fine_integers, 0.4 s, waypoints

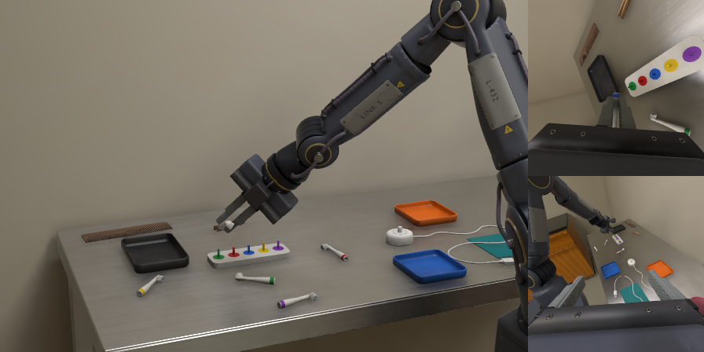R 350 -82 298, 22 86 -45, 94 -31 -13, 110. L 491 538 89, 44 55 -71, -46 -54 -70, 10. Camera -788 971 610, 89 -35 -31, -36 -93 1
34974,-8242,29772,-18427,-12144,-10066,11000,49116,53816,8885,-22379,8203,-3163,993

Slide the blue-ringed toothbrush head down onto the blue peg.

34980,-8250,29767,-18424,-12146,-10079,11000,49623,51922,8900,-18993,13555,-718,0
